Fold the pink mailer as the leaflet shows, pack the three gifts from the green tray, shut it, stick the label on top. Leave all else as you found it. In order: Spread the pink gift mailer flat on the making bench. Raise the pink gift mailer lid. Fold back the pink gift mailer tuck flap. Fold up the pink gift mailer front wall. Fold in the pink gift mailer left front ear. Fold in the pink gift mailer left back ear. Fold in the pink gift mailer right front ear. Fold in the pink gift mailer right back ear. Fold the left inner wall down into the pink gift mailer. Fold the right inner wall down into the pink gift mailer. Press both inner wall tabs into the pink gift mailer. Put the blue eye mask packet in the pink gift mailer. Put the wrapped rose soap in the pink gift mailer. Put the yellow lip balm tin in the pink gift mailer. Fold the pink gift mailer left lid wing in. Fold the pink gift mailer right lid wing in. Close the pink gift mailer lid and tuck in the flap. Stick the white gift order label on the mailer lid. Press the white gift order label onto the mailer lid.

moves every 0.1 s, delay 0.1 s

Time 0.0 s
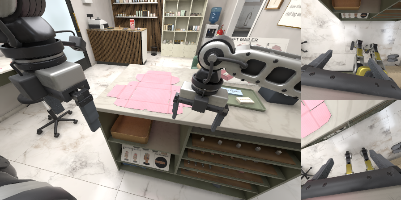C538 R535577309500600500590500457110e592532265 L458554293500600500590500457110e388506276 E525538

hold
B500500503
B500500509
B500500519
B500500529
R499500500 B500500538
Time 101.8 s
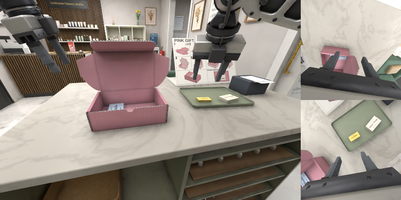C527 R550532343514591539594500467060e599507285 L432523340518596521481482597068e405508269 E488527

R534500519500524500500
R533502519501524499500e496497502
R533504519501524499500e495494501
R533507519501524499500e494495501
R533512518501524500500e494499504
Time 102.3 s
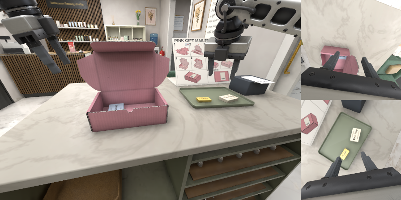C527 R569534353530591528569500428060e598507286 L432523340518596521481482596068e405508269 E488527

R532518518501524500500
R530522517500522499500
R519515511500513499500
R506505503501504500500
hold
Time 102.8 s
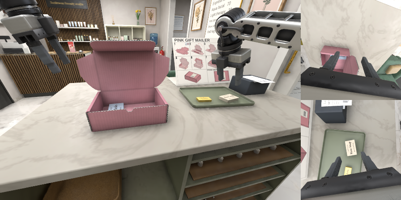C527 R583542361538591517540500408060e595509290 L432523340518596521481482597068e405508269 E488527

hold
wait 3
R499499501
hold
R500500500
hold
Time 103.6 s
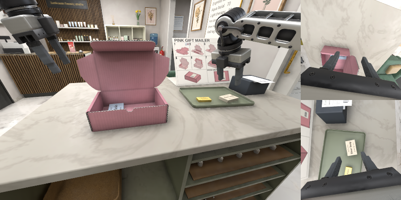C527 R582541361538591517540500409060e595509290 L432523340518596521481482597068e405508269 E488527

hold
R503515501500501500500
R505531502500502500500
R507538502499502500500
R506535502
R504525502
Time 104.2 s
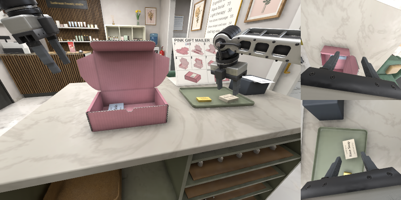C527 R585554361539591516538500408060e598513290 L432523340518596521481482597068e405508269 E488527

R503516501
R502511500
R501510501
R501506501
hold
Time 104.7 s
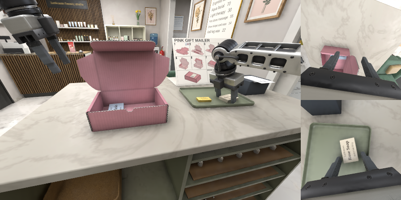C527 R586562362539591516538500408060e600517290 L432523340518596521481482597068e405508269 E488527

hold
R500500500500500500471
hold
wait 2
R500499500500500500490
R499494499
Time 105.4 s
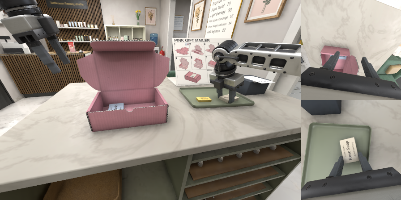C527 R586562362539591516538500408044e600517290 L432523340518596521481482597068e405508269 E488527

R498487499
R495476498
R494469498
R496478499
hold
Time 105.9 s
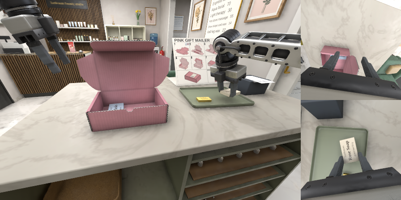C527 R585553361538591516538500408044e598514290 L432523340518596521481482597068e405508269 E488527

hold
hold
R497478498e494488498
R494456497
R490448495501496500500
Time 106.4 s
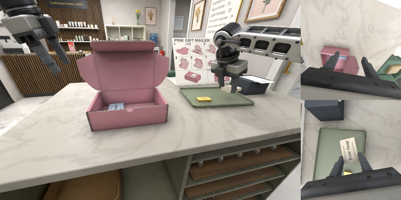C527 R584548361538591516538500408044e597511290 L432523340517596521481482597068e405508269 E488527

R487457493500491500500
R480474489500484500500
R472491484500478499500
R469500482500475500500
R468503482500475500500
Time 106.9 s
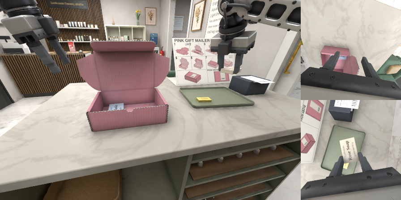C527 R574530356534591525559500419044e595504287 L432523340518596521481482597068e405508269 E488527

R467505482500475500500
R467505482499475501500e508501494
R468505482499475501500e506500495
R467505481500475500500
R466505481500475500500
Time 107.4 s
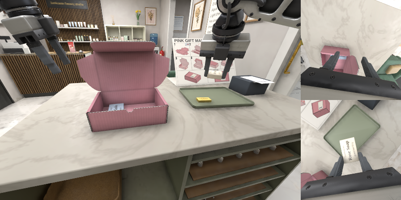C527 R556532346518591538590500456044e600505283 L432523340518596521481482597068e405508269 E488527

R464505481499475500500
R459505480499475500500
R454505479500477500500e490495505
R451505481500481501500e483491508
R449505484500485501500e476489511
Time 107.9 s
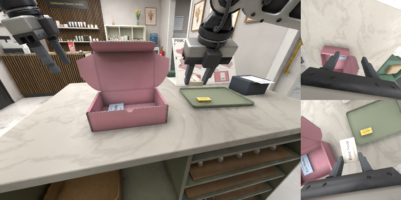C527 R534535335500591542600499501044e598505285 L432523340518596521481482597068e405508269 E488527

R448506487500490500500e469488514
R448506489500495500500e463487514
R448505491e459488513
R449506493500499501500e457490511
R453512500e458495511
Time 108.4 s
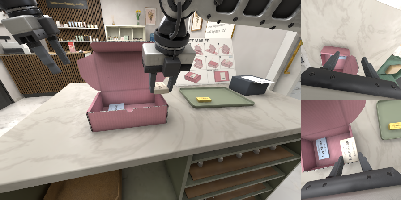C527 R506538328493591541598500517044e580498292 L432523340517596521481482597068e405508269 E488527

R460519506
R475532510
R490543514
R496541524
R496532532500500500500
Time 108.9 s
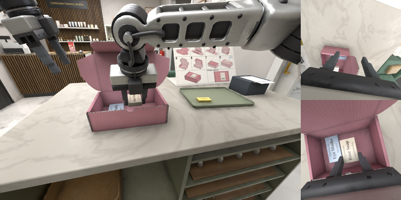C527 R488552332492591541598500518044e564501299 L432523340518596521481482597068e405508269 E488527

R497521522
R499513508500500500510
R501505501501500500509
hold
hold
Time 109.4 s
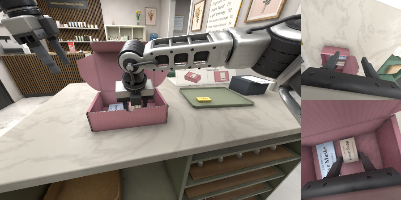C527 R487563341492591541598500518053e561508303 L432523340518596521481482597068e405508269 E488527

hold
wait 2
R502491487e504491494
R504481474e507484490
R505473473e508484489
R504470479e506485489
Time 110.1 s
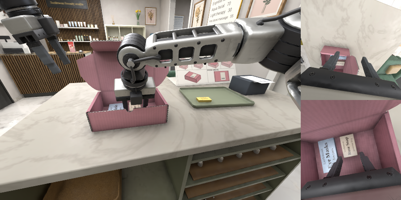C527 R488559335492591542598500518053e563504301 L432523340518596521481482597068e405508269 E488527

R503467483e504485489
R506466485499500500503e506486489
R520471490
R534477496499500500509
R543483502
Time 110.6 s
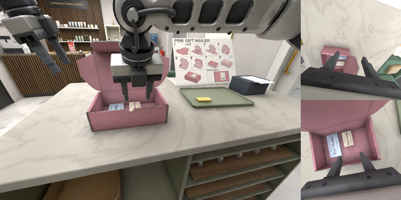C527 R493541326492591541598500518053e569497295 L432523340518596521481482597068e405508270 E488527

R546489506500500500515
R547493509499500499500
R547495511499501499504e535511487
R546495514e532511487
R544495517e528513489
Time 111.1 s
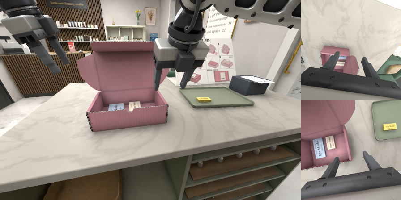C527 R518535329492591540598500518072e590501288 L432523340518596521481482597068e405508269 E488527

R543495522500502500500
R541495526
R539496528500503499500
R538498529501503499503
R537503530501503500500
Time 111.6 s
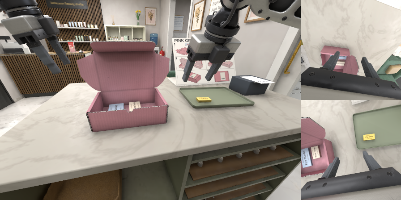C527 R541532341494591540599500515072e602509284 L432523340518596521481482597068e405508269 E488527

R536510530501503500500e509510497
R533520527e509511497
R528526522501502500500
R516518512
R505506504
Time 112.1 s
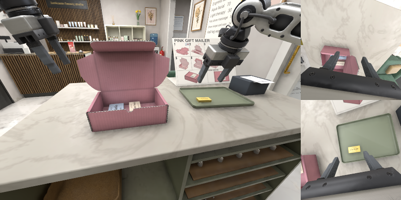C527 R560540356495591541599500511075e607516282 L432523340518596521481482597068e405508269 E488527

hold
hold
R500515503500502500500
R500530506500504500500
R501537507
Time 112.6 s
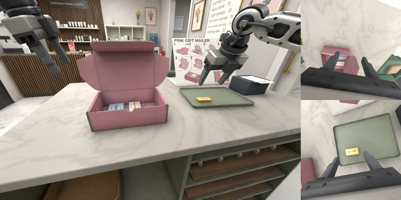C527 R561544358496591542600500509075e608518283 L432523340518596521481482596068e405508270 E488527

R500534506500502500500
R500525504
R500516503
R500512502
R500510502
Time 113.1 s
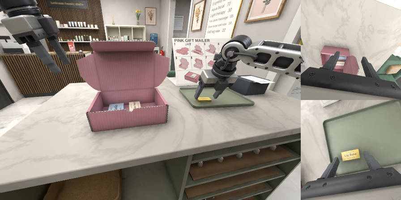C527 R561560360498591542600500505075e609523284 L432523340518596521481482597068e405508269 E488527

R500506501
R500502500
hold
R500500500500500500469
hold
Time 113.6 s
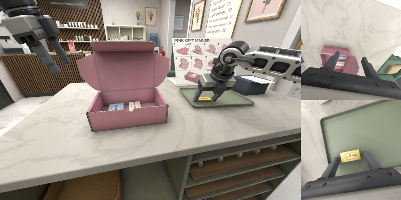C527 R561563361498591542600500505075e609524284 L432523340518596521481482597068e405508269 E488527

hold
hold
R500499500500500500490
R500494499500500500490
R500487498
R500476496
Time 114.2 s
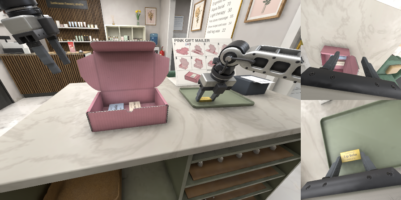C527 R561562361498591542600500505057e609524284 L432523340518596521481482597068e405508269 E488527

R500470494e498488497
R500478496e497488498
Re499496499
hold
hold
